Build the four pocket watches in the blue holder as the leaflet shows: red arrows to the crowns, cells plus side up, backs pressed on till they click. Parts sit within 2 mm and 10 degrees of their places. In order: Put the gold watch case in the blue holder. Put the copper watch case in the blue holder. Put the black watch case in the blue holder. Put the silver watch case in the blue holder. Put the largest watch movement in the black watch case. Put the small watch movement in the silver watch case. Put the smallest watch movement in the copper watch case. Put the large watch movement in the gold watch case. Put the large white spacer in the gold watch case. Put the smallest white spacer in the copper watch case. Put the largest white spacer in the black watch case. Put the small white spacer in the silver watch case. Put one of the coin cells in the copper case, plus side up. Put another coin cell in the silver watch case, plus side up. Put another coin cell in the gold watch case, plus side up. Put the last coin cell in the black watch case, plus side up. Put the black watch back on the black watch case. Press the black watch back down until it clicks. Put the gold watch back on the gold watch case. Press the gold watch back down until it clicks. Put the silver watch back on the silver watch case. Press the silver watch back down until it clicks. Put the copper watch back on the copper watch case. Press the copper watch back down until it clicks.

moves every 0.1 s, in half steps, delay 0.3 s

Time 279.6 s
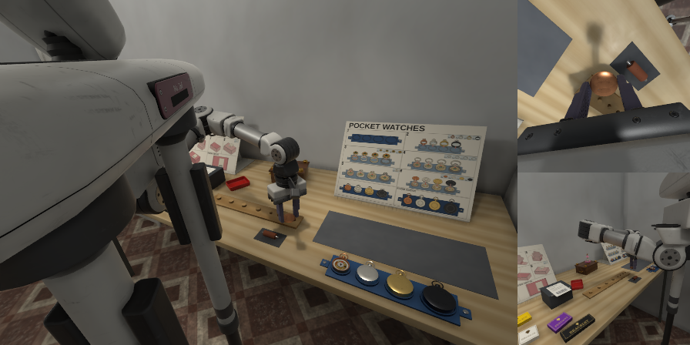C526 R511624401499600500408500461043e451551462

R573502400
R564508410
R553516426
R534524455
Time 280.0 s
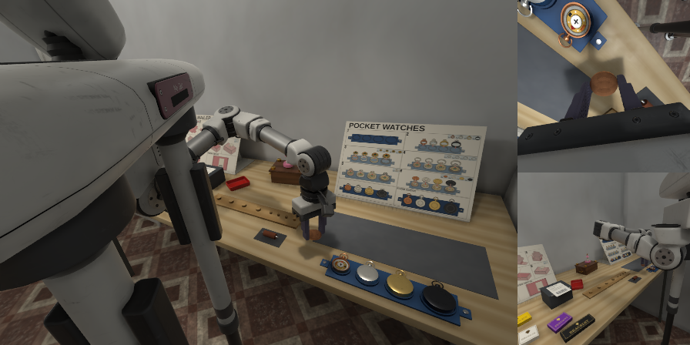C526 R526624379499600500408499461043e474553447

R518526478
R504518494
hold
hold
